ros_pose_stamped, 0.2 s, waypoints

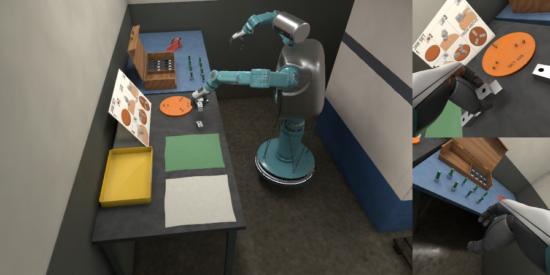R 499 -228 169, 0 0 -100, 100 0 0, 52, tips 15 13 124, 21 80 125, 4 80 125. L 579 408 81, -1 0 -100, -91 -41 1, 23, tips 15 -23 124, 21 -60 125, 4 -61 125. Base. Camera 117 1716 1089, 23 -70 -67, -96 -30 -1
right_pose: {position: {x: 0.4993, y: -0.2279, z: 0.1692}, orientation: {x: 0.707, y: 0.707, z: 0.000, w: 0.000}}
right_gripper: {position: 0.0518}
right_thumb: {thumb_x: 0.0153, thumb_y: 0.0132, thumb_z: 0.1240}
right_index: {index_x: 0.0211, index_y: 0.0800, index_z: 0.1252}
right_middle: {middle_x: 0.0041, middle_y: 0.0801, middle_z: 0.1248}
left_pose: {position: {x: 0.5794, y: 0.4077, z: 0.0806}, orientation: {x: 0.838, y: -0.545, z: -0.001, w: 0.003}}
left_gripper: {position: 0.0229}
left_thumb: {thumb_x: 0.0149, thumb_y: -0.0226, thumb_z: 0.1244}
left_index: {index_x: 0.0211, index_y: -0.0602, index_z: 0.1254}
left_middle: {middle_x: 0.0041, middle_y: -0.0607, middle_z: 0.1249}
base: {forward: 0.0000, left: 0.0000, turn_left: 0.000}

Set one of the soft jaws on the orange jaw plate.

right_pose: {position: {x: 0.4992, y: -0.2279, z: 0.1692}, orientation: {x: 0.707, y: 0.707, z: 0.000, w: 0.000}}
right_gripper: {position: 0.0520}
right_thumb: {thumb_x: 0.0147, thumb_y: 0.0131, thumb_z: 0.1238}
right_index: {index_x: 0.0211, index_y: 0.0802, index_z: 0.1252}
right_middle: {middle_x: 0.0042, middle_y: 0.0803, middle_z: 0.1249}
left_pose: {position: {x: 0.6308, y: 0.4030, z: 0.0816}, orientation: {x: 0.891, y: -0.454, z: 0.001, w: 0.002}}
left_gripper: {position: 0.0080}
left_thumb: {thumb_x: 0.0162, thumb_y: -0.0393, thumb_z: 0.1204}
left_index: {index_x: 0.0204, index_y: -0.0487, index_z: 0.1213}
left_middle: {middle_x: 0.0043, middle_y: -0.0554, middle_z: 0.1228}
